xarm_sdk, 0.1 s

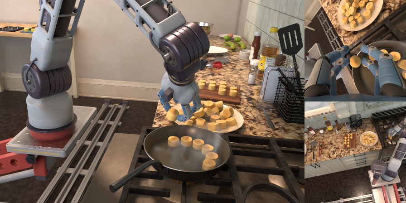R 740 -154 1074, -1 60 -80, 79 -48 -37, 26, tips 18 -21 147, 18 21 146, -18 21 147, -18 -22 147. Base. Camera 742 -868 1398, -10 91 -40, 99 12 3
arm.set_servo_cartesian([739.8, -154.3, 1074.3, -155.3, -28.0, 46.4])
arm.set_gripper_position(174)
arm.move_thumb(18.4, -20.8, 146.7)
arm.move_index(18.4, 21.0, 146.4)
arm.move_middle(-18.4, 21.2, 147.0)
arm.move_ring(-18.4, -21.6, 146.6)
base.move(0.0, 0.0, 0.0)

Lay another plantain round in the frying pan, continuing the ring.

arm.set_servo_cartesian([728.4, -192.2, 1059.4, -154.0, -27.6, 46.3])
arm.move_thumb(18.4, -20.5, 146.8)
arm.move_index(18.4, 21.3, 146.5)
arm.move_middle(-18.4, 15.7, 145.4)
arm.move_ring(-18.4, -16.3, 144.9)
